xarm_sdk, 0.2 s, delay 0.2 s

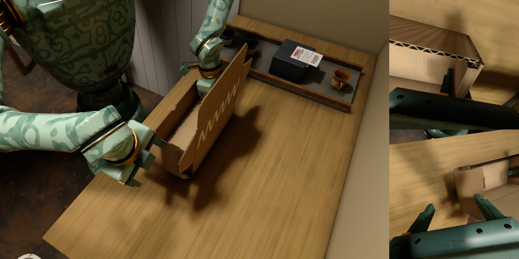R 605 -207 141, -7 32 -94, -21 92 33, 89. L 547 127 19, 22 5 -97, -21 98 0, 9. Base. Camera 882 -355 669, -40 44 -81, 74 67 0
right.set_servo_cartesian([604.6, -207.4, 140.9, 160.7, 0.0, -167.2])
right.set_gripper_position(691)
left.set_servo_cartesian([547.2, 127.3, 18.7, 179.8, 13.1, -168.0])
left.set_gripper_position(69)
base.move(0.0, 0.0, 0.0)

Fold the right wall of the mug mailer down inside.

right.set_servo_cartesian([593.0, -145.4, 119.5, 160.8, 0.1, -167.2])
right.set_gripper_position(777)
left.set_servo_cartesian([548.0, 126.4, 12.2, 180.0, 14.3, -167.8])
left.set_gripper_position(0)
